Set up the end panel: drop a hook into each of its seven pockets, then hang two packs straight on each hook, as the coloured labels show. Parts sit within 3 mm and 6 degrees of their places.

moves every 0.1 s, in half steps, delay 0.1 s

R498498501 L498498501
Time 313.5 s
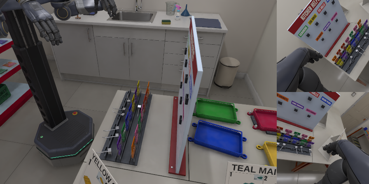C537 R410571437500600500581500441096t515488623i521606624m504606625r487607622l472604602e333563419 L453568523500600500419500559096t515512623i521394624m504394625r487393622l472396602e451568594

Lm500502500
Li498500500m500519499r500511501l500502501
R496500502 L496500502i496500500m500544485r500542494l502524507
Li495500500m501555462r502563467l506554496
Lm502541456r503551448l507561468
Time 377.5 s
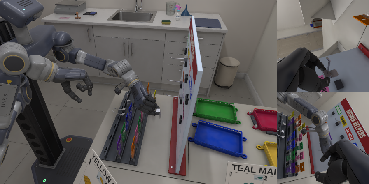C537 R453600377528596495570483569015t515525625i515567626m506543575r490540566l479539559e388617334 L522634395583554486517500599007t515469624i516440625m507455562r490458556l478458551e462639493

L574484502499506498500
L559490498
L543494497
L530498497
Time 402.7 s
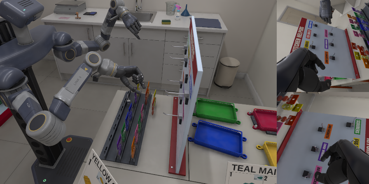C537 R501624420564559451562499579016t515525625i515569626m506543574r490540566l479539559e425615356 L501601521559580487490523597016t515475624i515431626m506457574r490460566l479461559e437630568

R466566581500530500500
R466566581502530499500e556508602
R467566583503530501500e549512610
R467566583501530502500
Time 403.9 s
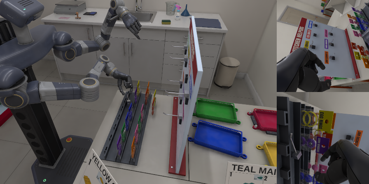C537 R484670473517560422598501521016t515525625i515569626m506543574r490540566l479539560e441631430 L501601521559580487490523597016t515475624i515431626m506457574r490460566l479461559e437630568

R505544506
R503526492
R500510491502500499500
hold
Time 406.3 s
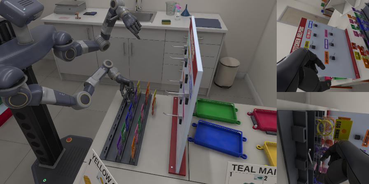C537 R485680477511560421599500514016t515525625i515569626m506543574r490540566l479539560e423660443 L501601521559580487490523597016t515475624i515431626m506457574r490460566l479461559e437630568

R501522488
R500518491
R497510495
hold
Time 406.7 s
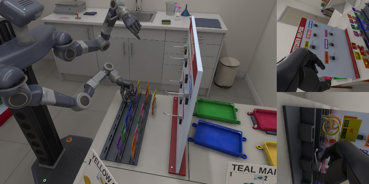C537 R485684475511559420599500514016t515525625i515569626m506543574r490540566l479539560e422661441 L501601521559580487490523597016t515475624i515431626m506457574r490460566l479461559e437630568

hold
Rt500506500i500494500
hold
Rt500503500i500496500
Rt500506498i500494498m500500499l500500499
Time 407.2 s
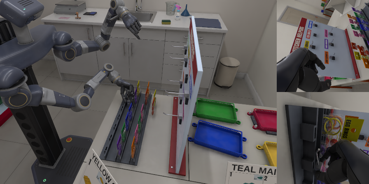C537 R485685475511559420599500514010t515529625i516565626m506543574r490540566l479539560e422662441 L501601521559580487490523597016t515475624i515431626m506457574r490460566l479461559e437630568

R499490498t500502500i500498500m500500501l500501500
R499472498t500501500i500498500
R498454496t501505499i501494499m500500499r500500499l500500499
R497442493499498498500t501508498i501491498m500500497r500500497l500500497
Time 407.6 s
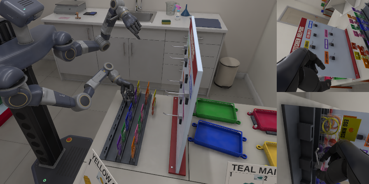C537 R486683475511559420599500514008t515530625i515563626m506543574r490540566l479539559e423661441 L501601521559580487490523597016t515475624i515431626m506457574r490460566l479461559e437630568

R498432481499488498500t500506498i500494498
R500422462500476500500t500505499m500500497r500500497l501500497
R508416447500468500500t500504499i500496499m500500497r500501498l501501498
R520416441499466498500t500504499i500497499l500500499
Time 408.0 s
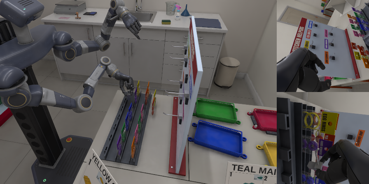C537 R486668471519559421597500523007t515531624i515562625m506543571r490540563l479539556e426661435 L501601521559580487490523597016t515475624i515431626m506457574r490460566l479461559e437630568

R531418440499468498500t500503499i500498499m500500499r500501500l500500501
R538422441497470499500m500500501r500500501
R543422441497470499500i500498500m500500502r500500502l501500502
R544422443499470498500t500507499i501494499m500500501r500500501
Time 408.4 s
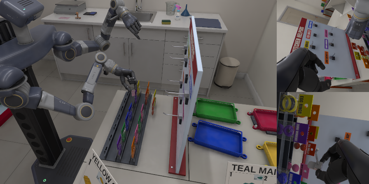C537 R493651458538558428589499546007t515530624i515562625m506543570r490541562l478540556e431662422 L501601521559580487490523597016t515475624i515431626m506457574r490460566l479461559e437630568

R543422441499470498500t500510498i501491498m500500498r500500498l500501498
R544424441498470496500t500508498m500500497
R544424441498468496500t500506498i501493498m500500497r500500497
R544424441499468498500t501504499i501495499m500501498r500501498
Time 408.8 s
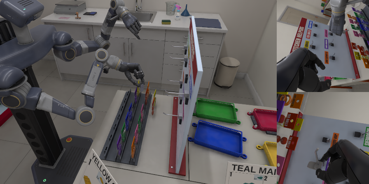C537 R504634446554557438576499565006t515532624i515562626m506543569r490541561l478540555e435657411 L501601521559580487490523597016t515475624i515431626m506457574r490460566l479461559e437630568

R544422441497470499500t501504499i501496499m500501500r500501500
R545424442497470499500t500503499i500497499m500500501r500500501l501499501
R546424440499470498500m500499503r500499502
R546424440499470498500t500502499i500497499r500499502l501499502
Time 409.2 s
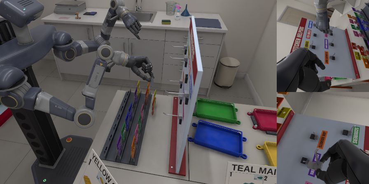C537 R515617434568555451558500581007t515531624i516562626m506544568r490542560l478540555e440648402 L501601521559580487490523597016t515475624i515431626m506457574r490460566l479461559e437630568

R544424441499468498500m500500503r500500502
R544424441498468496500t501505499i501495499m500500501l500500501
R544426441498470496500t500509498i501492498m500500499r500500499l500501499
R546428444499472498500t500510498i501491498m500500497r500500497l500500498
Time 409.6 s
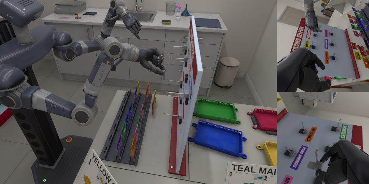C537 R526601422578554468538500592007t515530624i515562626m506543571r490541563l479539557e443635394 L501601521559580487490523597016t515475624i515431626m506457574r490460566l479461559e437630568

R548440452499476498500m500500497l500500498
R549462463499484498500t501507499i501492498m500500497r500500497l500501498
R546482475499492498500t501505499i501494498r499501498
R536494487t501504499i501495498m500501499r499501499
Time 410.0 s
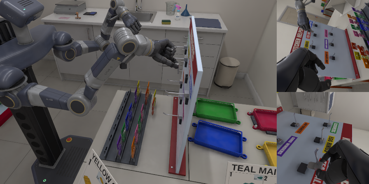C537 R538588413583553482521500598006t514531624i515562626m506543568r490541560l478540554e444617391 L501601521559580487490523597016t515475624i515431626m506457574r490460566l479461559e437630568

R521498492i501497499m500500501r500500501l501500501
R506500495t500503499m500500502r500500502l501499502
Ri500498500m500500503r500499503
R497500499m500500503l500499502
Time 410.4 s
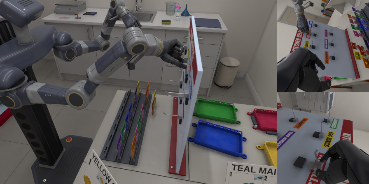C537 R544588411583553483520500598007t515530624i516562626m507544568r490541560l479540555e444610393 L501601521559580487490523597016t515475624i515431626m506457574r490460566l479461559e437630568

Rt500502500m500500503r500500502l500499502
Rr500500502
Rm500500502r500500502
Ri500498499l500500501
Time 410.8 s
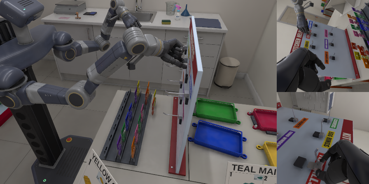C537 R544588411583553483520500598008t515530625i515562626m507543571r490541563l479539557e444611393 L501601521559580487490523597016t515475624i515431626m506457574r490460566l479461559e437630568

R495500498r500500501
hold
hold
hold
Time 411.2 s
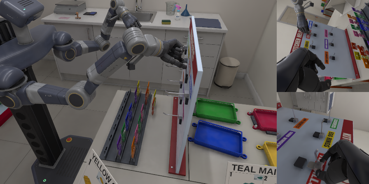C537 R544588411583553483520500598008t515530625i515562626m507544572r490540564l478539558e444611393 L501601521559580487490523597016t515475624i515431626m506457574r490460566l479461559e437630568

R505502496501500502500m500500501r500500501l501500501
R510510493503502505500
R508516494
R503516496503500501500
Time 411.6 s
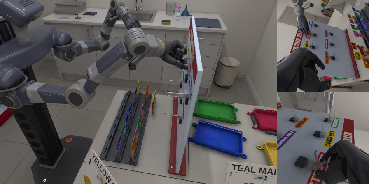C537 R545589410582555482521500598008t515530625i515562626m507544573r490540565l479539559e444609393 L501601521559580487490523597016t515475624i515431626m506457574r490460566l479461559e437630568

R499518498502500504500
R499520498502500508500
R499520498503500510500
R499518498502500508500
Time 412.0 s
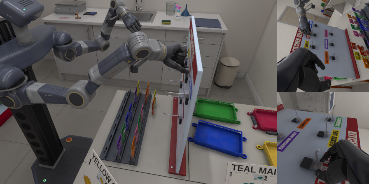C537 R546594410580558483521500598008t515530625i515562626m507544573r490541565l479539559e444610393 L501601521559580487490523597016t515475624i515431626m506457574r490460566l479461559e437630568

hold
R496502497501500502500
hold
hold
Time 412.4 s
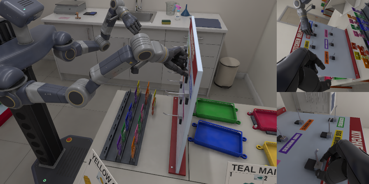C537 R546596410577561484521500598008t515530625i515563626m507544573r490541565l479539559e444609394 L501601521559580487490523597016t515475624i515431626m506457574r490460566l479461559e437630568

hold
Lt499504501i500495501m500500504r500500501
Lt499515502i500483502m499496520r500501514l501502505
Lt500527501i501472500m497475542r498489539l500500526
Lt501529499i504474499m496452544r495459553l497476546
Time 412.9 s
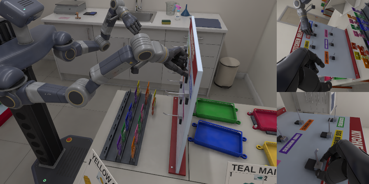C537 R546596410577562484521499598008t515530625i515563626m507544573r490541565l479539559e444609393 L501601521559580487490523597031t515484626i515420627m506456588r490462575l480463563e437630568

Lt500523497i506480497m499443528r496435539l492442539
Lt500512497r499451517l492442518
Lm501480500r502471500l497463499
Lr501489498l500485495
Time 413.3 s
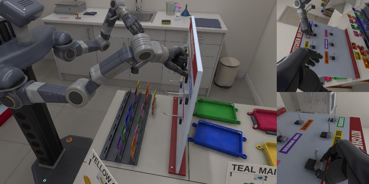C537 R546596410577562484521499598008t515530625i515563626m507544573r490541565l479539559e444609393 L501601521559580487490523597096t515511623i521395625m504398626r487402623l472407607e437630568

Ll500493496
Ll499494497
Rt500501500i500499500 Lt500487501i500508501m500509500r500508500l500506503
Rt500501500i500499500 Lt500484501i500512501m500513500r500512500l500511505
Rt500498500i500501500 Lt500485500i500513500m500513500r500511500l500510504
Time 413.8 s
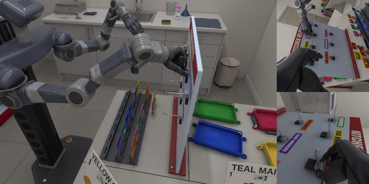C537 R546596410577562484521499598008t515530625i515563626m507544573r490541565l479539559e444609393 L501601521559580487490523597096t515509624i521397625m504395625r487395622l472399604e437630568

Rt500497500i500503500 Lt500495500i500511500m500512500r500511500
Rt500495500i500504500 Lt500495500i500505500m500505500r500505500l500504501
Rt500495500i500505500 Li500504500m500505500r500504500l500501500
Lt500494500i500501500m500499500r500504500
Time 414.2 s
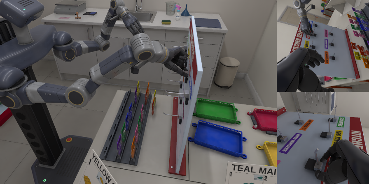C537 R546596410577561484521499598012t515528625i515565626m507544573r490541565l479539559e444609393 L501601521559580487490523597068t515495624i521412626m504411625r487410622l473413610e437630568

Rt500499500m500500501r500500501 Lt500491500i500503500m500501500
Lt500501500i500501500m500502500
Rl500500501 Lt500503500
R489494501
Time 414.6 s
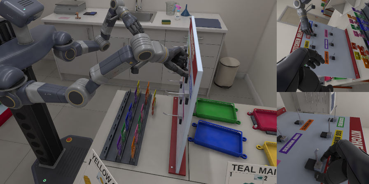C537 R546596410577561484521499598017t515524625i515569626m507544574r490540566l479539559e444609393 L501601521559580487490523597059t515488624i521415625m504412625r487414622l473415610e437630568

R477484502
R461478506 L495504489501500497500
R440478509i500499500 L490512474500502496500
R418484511 L484524454499504494500
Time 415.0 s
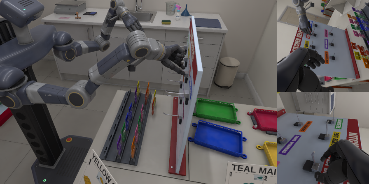C537 R542593411577561484521499598016t515525625i515569626m507544574r490541566l479539560e444611393 L501602520559580488490523597063t515492624i521414625m504414625r487414622l473415610e437631568

R406490508 L479538434499506489500
R404498491504502503500 L476546418500508487500
R409506464509506505500 L474550410500510487500e500558478
R416510441511508508500 L472552407499510485500e498558474
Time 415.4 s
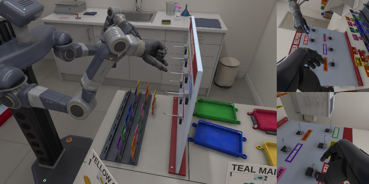C537 R524591412577561484522499598016t515525625i515568626m507544574r490541566l479539560e443623389 L497610507564575485496523597063t515492624i521414625m504414625r487414622l473415610e437641565

R421512429512510510500 L472554405499510485500e499560470
R424512426513510509500 L471554408499508485500e499558465
R427512427513510509500e478522451 L471554408499508485500e498554463
R427510427512510510500e466516430 L472554407500510487500e498550463
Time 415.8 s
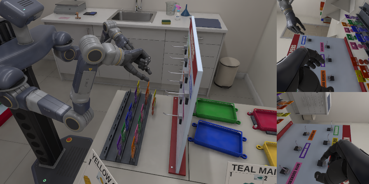C537 R506594398573567484529492595016t515525625i515568626m507544574r490541566l479539560e440631381 L492621487571568480505523597063t515492624i521414625m504414625r487414622l473415610e436654559

R426512425511510508500e452514414 L472554407500508487500
R426512425511510508500e441514411 L472552407500506487500
R427512427513510509500e433510413 L472552407501506488500
R427512429513510509500e424510417 L473554408503506488500
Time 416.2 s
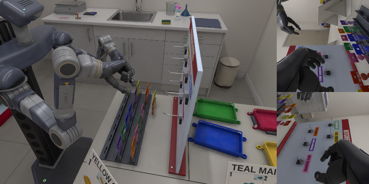C537 R490597382568572484537486592016t515525625i515568626m507544574r490541566l479539560e430634364 L487633466577560476512522597063t515492624i521414625m504414625r487414622l473415610e436664550

R427512429511508508500e415508421 L473554408503506488500
R430510434511508508500e417506434 L471554409503504488500
R438510441510508506500e420502445 L474554410503504488500
R451506455507506505500e428502457 L474554410505502488500
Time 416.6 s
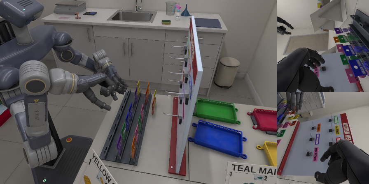C537 R475600367562577486544480587016t515525625i515568626m507544574r490541566l479539560e412636347 L481645445581554475518519597063t515492624i521414625m504414625r487414622l473415610e436672539

R465504468506504504500e446498471 L474554410505500488500
R481502483504502503500e464496482 L476552409505500488500
R491500495 L476552409506500490500
L474554410506500490500
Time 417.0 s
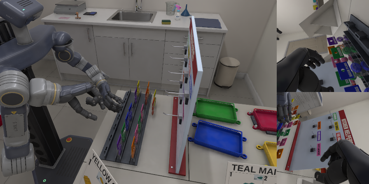C537 R467602359559580488548477585016t515525625i515568626m507544574r490541566l479539560e400635339 L476657425585548476520513597063t515492624i521414625m504414625r487414622l473415610e436678525

L474554410505500488500
L476552409505500488500
R499498503 L477552411506500490500
L479550415506500490500
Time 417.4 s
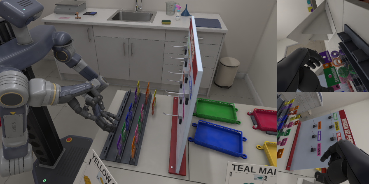C537 R467602359559580488548477585016t515525625i515568626m507544574r490541566l479539560e399635339 L471669404588542479521506598063t515492624i521414625m504414625r487414622l473415610e436680510

L482546422505498491500
L495536440504498494500
L512524465
L519512489
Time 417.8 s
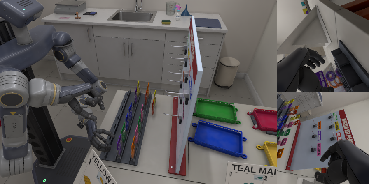C537 R467602359559580488548477585016t515525625i515568626m507544574r490541566l479539560e400635339 L467679387591538481520500598063t515492624i521414625m504414625r487414622l473415610e436679496

L511502499
L504498503
hold
hold
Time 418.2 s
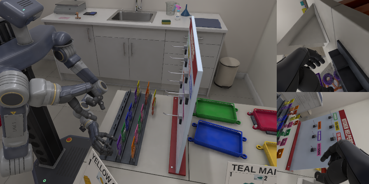C537 R467602359559580488548477585016t515525625i515568626m507544574r490541566l479539560e400635339 L469681385591538481520500598063t515492624i521414625m504414625r487414622l473415610e436678495

hold
hold
R499498507 L501498506
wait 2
R499498503
